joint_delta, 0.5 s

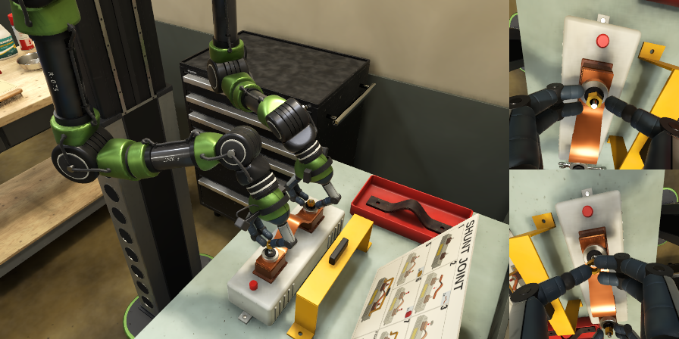R joints -25 -12 117 -20 -69 -150, 428 -103 1015, 2 0 -100, -100 9 -2, 4, tips 0 -11 130, 12 9 131, -12 11 131. L joints -28 -10 112 -23 -67 -144, 428 77 989, 1 -1 -100, 100 9 1, 24, tips 0 21 129, 12 -20 131, -12 -20 131. Torso joints 816. Base. Camera 755 -584 1683, -47 63 -62, 81 58 -2

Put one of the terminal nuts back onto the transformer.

R500498481497520508496t500503498i500499499m500496498 L500500500500500500499t500500500i500500499m500500500 B500500500
